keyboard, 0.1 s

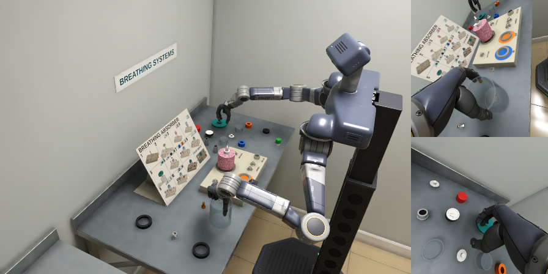R 135 1000 1670, 0 100 0, -69 0 73, 39, tips 15 20 125, 24 74 125, 6 74 126, -10 40 66, -22 39 60. L 93 979 971, 0 100 0, 25 0 -97, 85, tips 15 3 125, 24 -97 125, 7 -97 125, -10 -40 60, -21 -40 54. Base. Camera 1928, 2 56 83, 100 -3 0

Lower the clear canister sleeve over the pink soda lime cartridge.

L> d2 r13 w20 x15 little 0 -1 -1
